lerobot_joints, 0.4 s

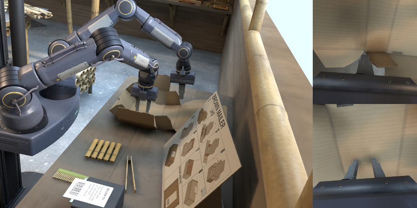R joints -30 69 22 70 -40 63 -21, 448 164 15, 0 0 -100, 100 -6 0, 36. L joints 4 46 -3 69 -20 58 -91, 611 287 67, 11 -1 -99, -99 7 -11, 0. Torso joints 440. Base. Camera 605 -1067 691, -7 89 -45, 98 15 13
{"right_j1.pos": -30.2, "right_j2.pos": 69.3, "right_j3.pos": 21.8, "right_j4.pos": 70.2, "right_j5.pos": -40.2, "right_j6.pos": 63.5, "right_j7.pos": -20.7, "right_grip.pos": 32, "left_j1.pos": 4.4, "left_j2.pos": 46.1, "left_j3.pos": -2.5, "left_j4.pos": 68.7, "left_j5.pos": -20.1, "left_j6.pos": 58.0, "left_j7.pos": -91.4, "left_grip.pos": 0, "t1.pos": 439.9, "forward.pos": 0.0, "left.pos": 0.0, "turn_left.pos": 0.0}

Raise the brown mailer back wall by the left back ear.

{"right_j1.pos": -30.0, "right_j2.pos": 70.2, "right_j3.pos": 21.4, "right_j4.pos": 70.3, "right_j5.pos": -40.5, "right_j6.pos": 62.7, "right_j7.pos": -20.5, "right_grip.pos": 33, "left_j1.pos": 4.6, "left_j2.pos": 31.4, "left_j3.pos": -2.8, "left_j4.pos": 90.1, "left_j5.pos": -22.1, "left_j6.pos": 41.5, "left_j7.pos": -89.1, "left_grip.pos": 0, "t1.pos": 439.3, "forward.pos": -0.2, "left.pos": 0.0, "turn_left.pos": 0.0}
